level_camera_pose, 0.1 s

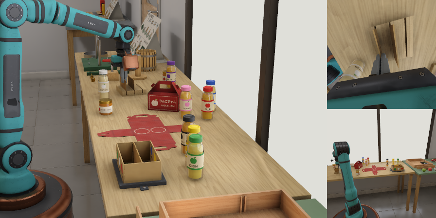R -188 587 2246, 0 100 -1, 95 0 32, 2. Base. Camera 656, 0 31 95, 100 0 0
R453647811500600499595500532002 B500500500

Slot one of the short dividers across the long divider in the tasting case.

R453644812500600500595500532000
